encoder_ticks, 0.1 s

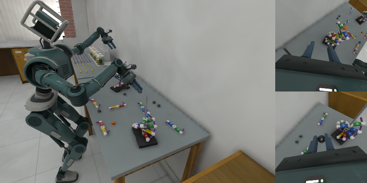R joints 79 48 -66 101 -139 91 68, 603 -299 1014, 65 -30 -69, -42 -91 0, 24. L joints 59 75 -20 92 -77 89 -23, 479 413 1131, 55 -46 -70, -64 -77 0, 44. Torso joints 337. Base. Camera 412 -1098 1429, 19 87 -46, 98 -20 4
2942,2592,1295,3194,466,3085,2827,24,2725,2903,1820,3099,1176,3056,1791,44,337,0,0,2048

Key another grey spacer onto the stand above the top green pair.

2987,2586,1309,3116,457,3160,2845,15,2725,2903,1820,3098,1176,3056,1791,44,337,0,0,2048
